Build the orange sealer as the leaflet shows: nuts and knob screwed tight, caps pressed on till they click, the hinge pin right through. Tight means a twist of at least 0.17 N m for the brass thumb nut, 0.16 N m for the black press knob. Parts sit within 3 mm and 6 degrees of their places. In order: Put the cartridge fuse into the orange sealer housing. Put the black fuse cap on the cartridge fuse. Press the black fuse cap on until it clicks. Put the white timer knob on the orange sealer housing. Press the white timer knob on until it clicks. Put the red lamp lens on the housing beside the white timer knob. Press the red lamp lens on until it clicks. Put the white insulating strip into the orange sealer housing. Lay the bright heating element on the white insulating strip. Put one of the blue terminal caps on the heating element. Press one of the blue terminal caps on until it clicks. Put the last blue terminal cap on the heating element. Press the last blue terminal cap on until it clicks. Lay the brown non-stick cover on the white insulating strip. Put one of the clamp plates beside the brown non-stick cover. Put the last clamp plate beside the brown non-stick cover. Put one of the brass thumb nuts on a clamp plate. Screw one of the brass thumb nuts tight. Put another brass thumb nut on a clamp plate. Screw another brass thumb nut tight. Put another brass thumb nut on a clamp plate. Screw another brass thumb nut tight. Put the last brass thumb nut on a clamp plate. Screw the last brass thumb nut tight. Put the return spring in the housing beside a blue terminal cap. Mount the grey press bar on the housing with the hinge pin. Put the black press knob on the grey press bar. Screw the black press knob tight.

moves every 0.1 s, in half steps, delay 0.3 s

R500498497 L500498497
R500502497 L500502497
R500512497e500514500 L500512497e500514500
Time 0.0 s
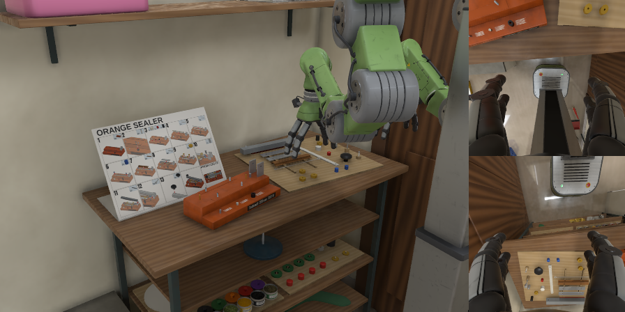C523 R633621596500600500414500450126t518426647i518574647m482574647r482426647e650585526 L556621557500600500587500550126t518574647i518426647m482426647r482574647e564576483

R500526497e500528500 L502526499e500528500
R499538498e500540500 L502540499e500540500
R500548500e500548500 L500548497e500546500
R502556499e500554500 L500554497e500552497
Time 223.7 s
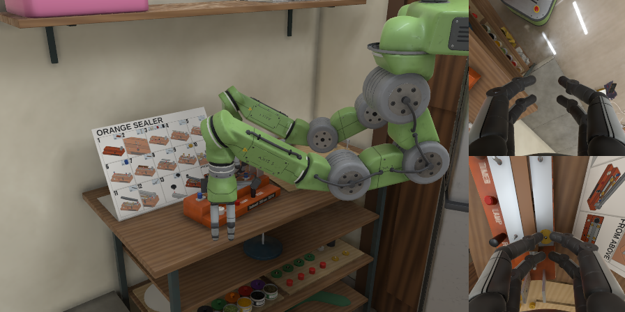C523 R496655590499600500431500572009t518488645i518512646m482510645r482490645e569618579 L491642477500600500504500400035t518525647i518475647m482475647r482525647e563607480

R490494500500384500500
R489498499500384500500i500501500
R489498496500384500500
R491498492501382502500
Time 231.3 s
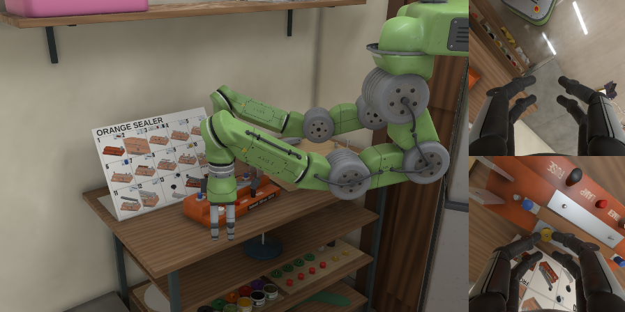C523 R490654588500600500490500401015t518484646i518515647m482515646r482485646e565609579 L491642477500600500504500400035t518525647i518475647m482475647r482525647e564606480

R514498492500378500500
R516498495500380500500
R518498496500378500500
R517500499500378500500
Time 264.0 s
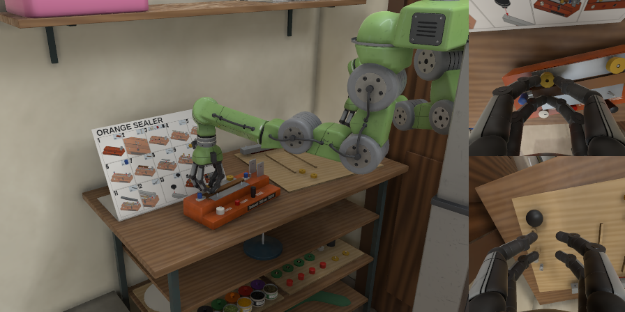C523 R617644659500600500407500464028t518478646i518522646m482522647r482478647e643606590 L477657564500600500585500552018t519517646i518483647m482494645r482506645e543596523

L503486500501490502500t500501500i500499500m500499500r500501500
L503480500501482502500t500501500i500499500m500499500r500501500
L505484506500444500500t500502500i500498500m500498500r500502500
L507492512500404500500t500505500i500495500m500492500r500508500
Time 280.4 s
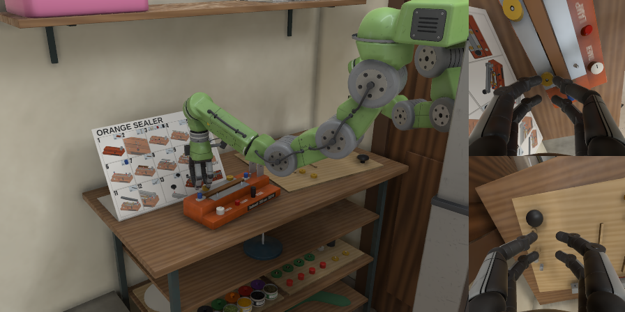C523 R617644659500600500407500464028t518478646i518522646m482522647r482478647e643605590 L472654566500600500543500410015t519516647i518484647m482484647r482516647e534615528

L513500494500384500500
L515502496500392500500
L510502497500430500500
L506500498500472500500
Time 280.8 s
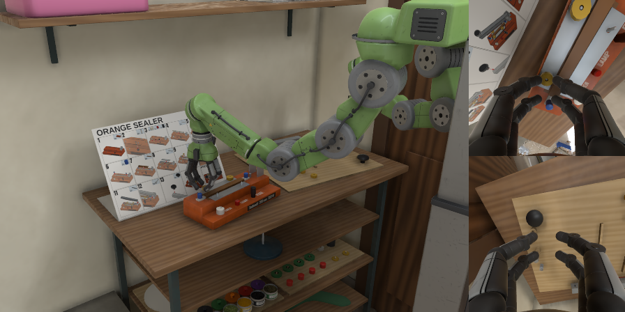C523 R617644659500600500407500464028t518478646i518522646m482522647r482478647e643605590 L474654564500600500596500472015t519516647i518484647m482484647r482516647e536618527

hold
hold
L500506500500514500500t500499500m500501500
L497510500500530500500t500496498i500505498m500506498r500494498
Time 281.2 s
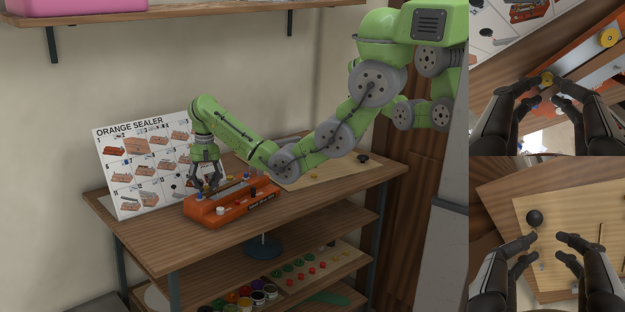C523 R617644659500600500407500464028t518478646i518522646m482522647r482478647e643605590 L476655564500600500599500514015t519516647i518484647m482484647r482516647e537620527

L494508499500566500500t500498500i500502500m500502500r500498500
L490506500500602500500t500497499i500505499m500504499r500496499
L488504502500620500500t500495499i500508498m500506498r500494498
L488504504500624500500i500509497
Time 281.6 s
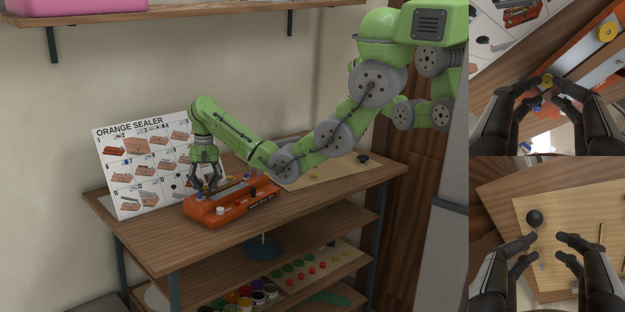C523 R617644659500600500407500464028t518478646i518522646m482522647r482478647e643605590 L475656564500600500600500499014t519515646i518485646m482487646r482513646e537620527

L491504507500624500500i500508497
L495504509498626501500
L496506511498624501500t499495498
L499506511498624501500t499494498i500507498m500502499r500498499
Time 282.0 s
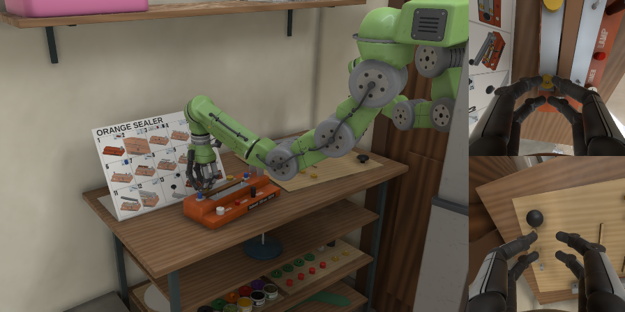C523 R617644659500600500407500464028t518478646i518522646m482522647r482478647e643606591 L472656566500600501566500425012t519514646i518486646m482492644r482508644e535618527

L503506510500624500500t499495499i500506499m500501500r500499500
L506506511500626500500i500505499m500500501r500500501
L509506511500626500500
L512506508500626500500t500498499i500504499m500498500r500502500
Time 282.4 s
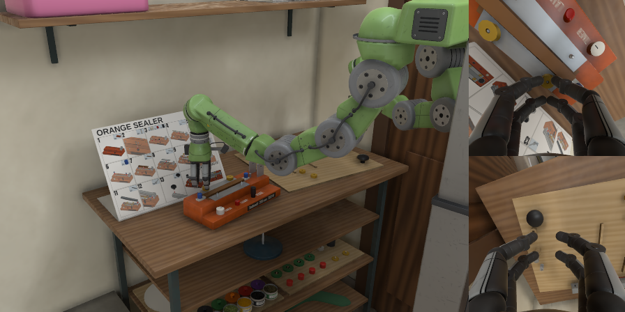C523 R617644659500600500407500464028t518478646i518522646m482522647r482478647e643606591 L472656569500600500483500401010t519513646i518487645m482493644r482507644e534615529

L515508506500624500500t500499500m500498501r500502501
L515508503501624502500i500503500
L517508499501626502500i500502500m500498501r500502501
L518508496500626500500t499500500
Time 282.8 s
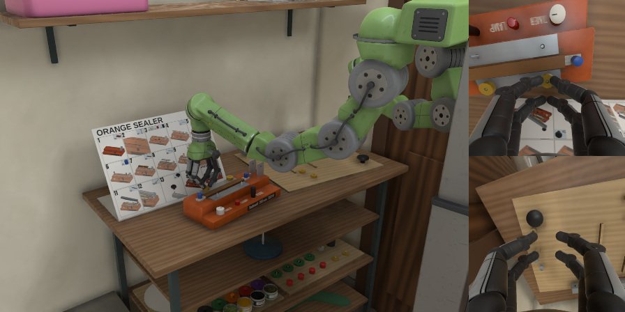C523 R617644659500600500407500464028t518478646i518522646m482522647r482478647e643606591 L473655571501600500413500451009t519512646i518487646m482492645r482508645e535613530

L515508493499624498500r500502500
L515508490500624497500m500499500
L514508489502626499500i500501500m500499500
L512508486502626499500
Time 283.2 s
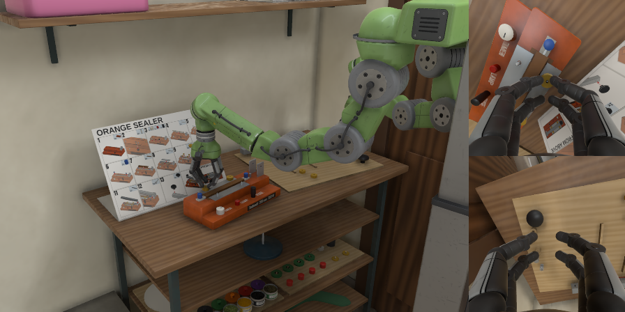C523 R617644659500600500407500464028t518478646i518522646m482522647r482478647e643606591 L476655571499600499407500536009t519511646i518487646m482490646r482510646e538612529

L508508484502626499500
L505508483500624497500
L502508483499624498500t500501501
L499508483499626498500
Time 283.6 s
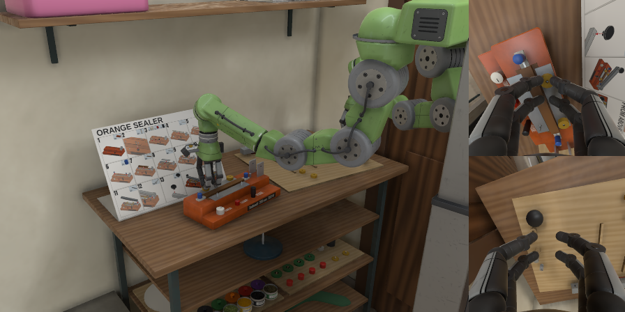C523 R617644659500600500407500464028t518478646i518522646m482522647r482478647e643606591 L478656569499600500469500595009t518511646i518487646m482489646r482512646e541610527

L496508485499626498500
L494508487500616497500m500499500
Re500502500 L497508490500574497500e499480496
L501508494499530498500
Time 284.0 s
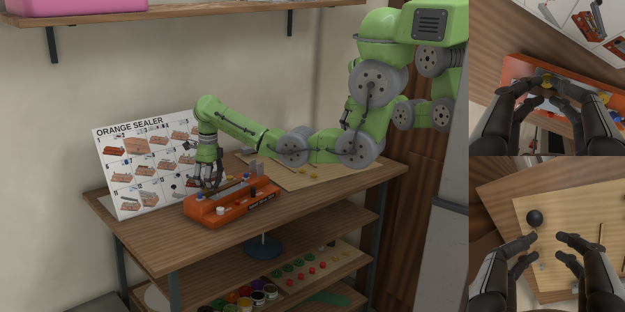C523 R617644659500600500407500464028t518478646i518522646m482522647r482478647e643606591 L478656566499600500555501584009t518511646i518487646m482489646r482512646e542607525

hold
hold
L508498501499454498500
L511490504499408498500t500502501i500500501r500501501
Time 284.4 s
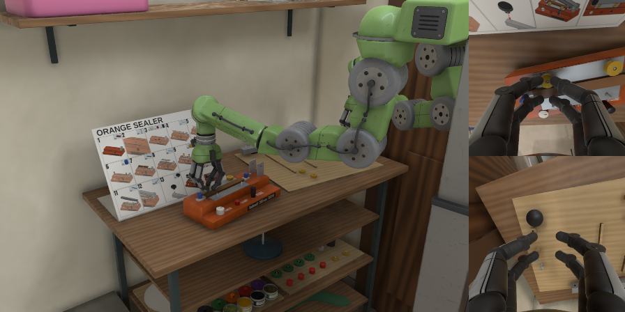C523 R617644659500600500407500464028t518478646i518522646m482522647r482478647e643606591 L477656565499600500585500553009t518511646i518487646m482488646r482512646e542603524

L512490508500384500500t500503501i500499501m500498501r500503501
L509494511500384500500t500503500i500498500m500497501r500504501
L506498513500384500500t500503500
L501496514500384500500m500498500
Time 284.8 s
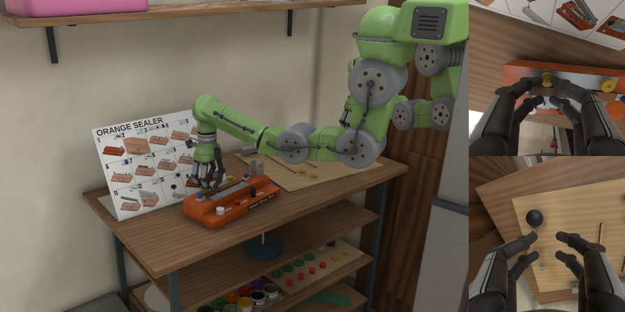C523 R616644659500600500407500464028t518478646i518522646m482522647r482478647e643606591 L478655566500600500557500582010t518513647i518486647m482488646r482512646e542604525

L499498511500382500500
L496498511500382500500
L493500511500384500500
L492498509500384500500
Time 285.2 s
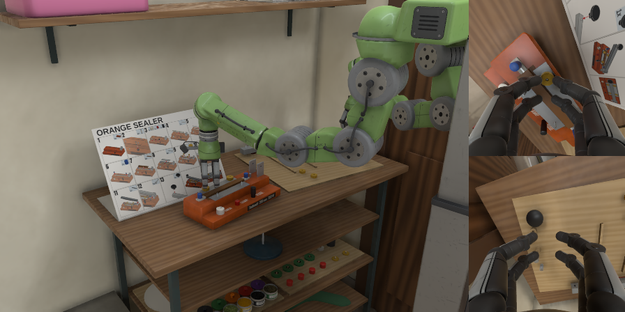C523 R617644659500600500407500464028t518478646i518522646m482522647r482478647e643606591 L478654569500600500477500597016t518516647i518484647m482485647r482516647e542607526

L489498506500384500500
L488498502500384500500
L487498500501384502500
L488498497501384502500
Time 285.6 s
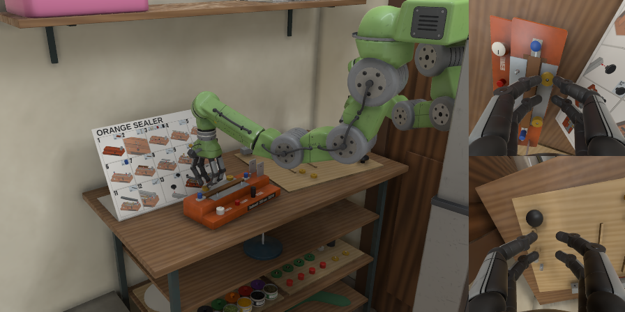C523 R617644659500600500407500464028t518478646i518522646m482522647r482478647e643606591 L477654571500600500412500547016t518516647i518484647m482485647r482516647e539609529

L488500494500384500500
L488500492500384500500
L491498489500384500500
L493498488500384500500
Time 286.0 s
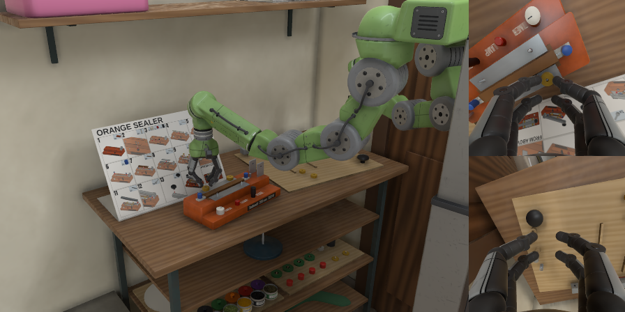C523 R617644659500600500407500464028t518478646i518522646m482522647r482478647e643606591 L474654571500600500406500467016t518516647i518484647m482485647r482516647e536611530

L496498485500382500500
L498498484500384500500
L502498483500384500500
L503498485500384500500
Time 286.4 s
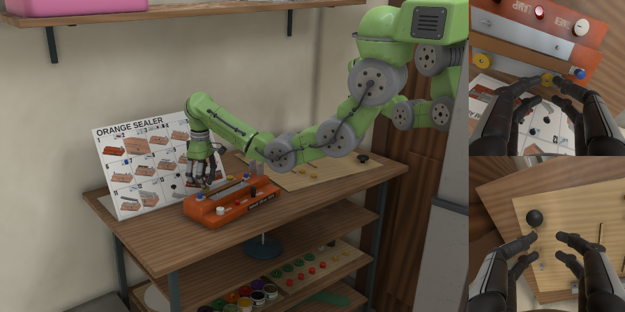C523 R617644659500600500407500464028t518478646i518522646m482522647r482478647e643606591 L472654569500600500462500408016t518516647i518484647m482485647r482516647e535613530

L506498485500384500500
L510498487500384500500
L514500489500384500500
L514500492500384500500
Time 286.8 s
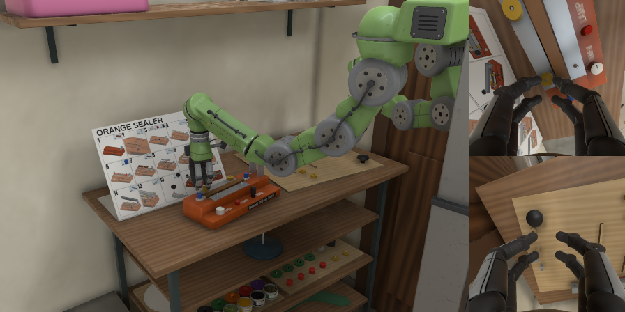C523 R617644659500600500407500464028t518478646i518522646m482522647r482478647e643606591 L472654566500600500543500410016t518516647i518484647m482485647r482516647e534615528

L515500493500384500500
L515502496500392500500
L512502498500430500500
L504500499500472500500
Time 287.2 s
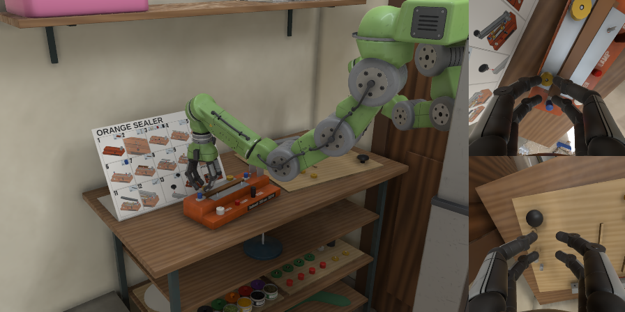C523 R617644659500600500407500464028t518478646i518522646m482522647r482478647e643606591 L474654564500600500596500472016t518516647i518484647m482485647r482516647e536618527

hold
hold
L502504499500514500500t500498500i500502500m500501500r500498500
L499510498500530500500t500496499i500505498m500505498r500494498
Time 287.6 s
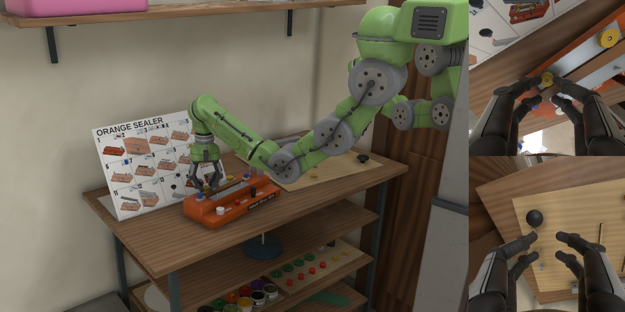C523 R617644659500600500407500464028t518478646i518522646m482522647r482478647e643606591 L475655564500600500599500514016t518516647i518484647m482485647r482516647e537620527

L494508499500566500500t500498500i500502500m500501500r500498500
L490506500500602500500t500497499i500505499m500504499r500496499
L488506502500620500500t500495498i500508498m500506498r500494498
L488506504499624498500i500508497
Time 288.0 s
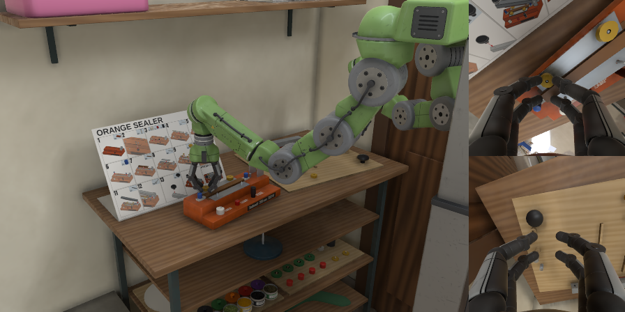C523 R617644659500600500407500464028t518478646i518522646m482522647r482478647e643606591 L475656564500600500600500499014t518515647i518485646m482487646r482513646e537620527

L491506507499624498500
L493506511500626500500
L499506511500626500500t500494498i500508498m500502499r500498499
L502506512498624501500
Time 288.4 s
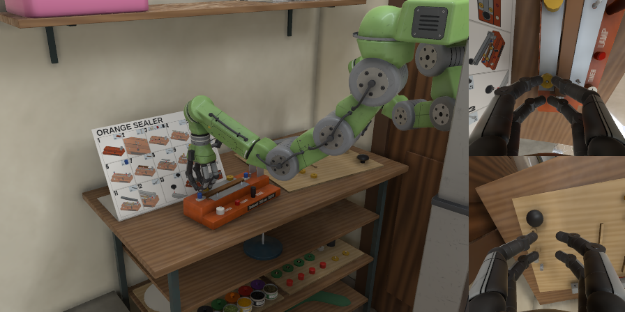C523 R617644659500600500407500464028t518478646i518522646m482522647r482478647e643606591 L472656566500600500566500425012t519514646i518486646m482492644r482507644e535618527

L504506512498624501500
L506506511500624500500t500496499i500507498m500501500
L510506510500624500500t500498499i500506498m500500501r500500501
L512506508501626502500t499498500i500504499m500499501r500501501
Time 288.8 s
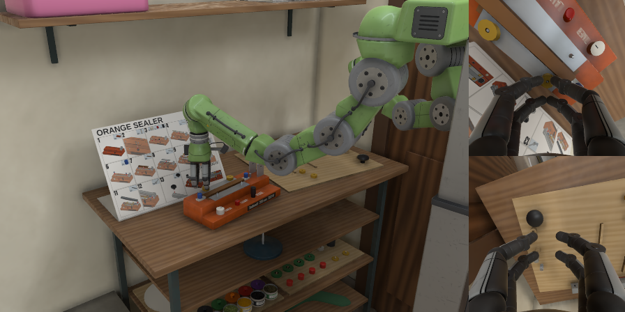C523 R617644659500600500407500464028t518478646i518522646m482522647r482478647e643606591 L472656569500600500483500401009t519512645i518487646m482493644r482507644e534615529

L515506506501626502500t499499500i500503499m500498501r500502501
L515506503500624500500t499500501i500502500m500497501r500503501
L516506500500624500500m500497501
L518506496500626500500t500501501i500501500m500497501r500503501
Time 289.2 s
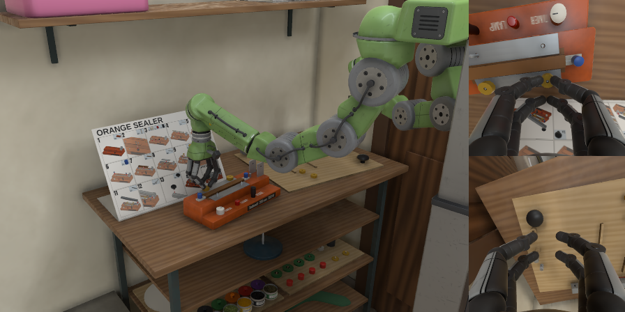C523 R617644659500600500407500464028t518478646i518522646m482522647r482478647e643606591 L473656571500600500413500450009t519512645i518487646m482492645r482508645e535613530

L518508494500626500500i500502500
L515508490502624499500r500502500
L513508487500626497500
L510508487499618498500
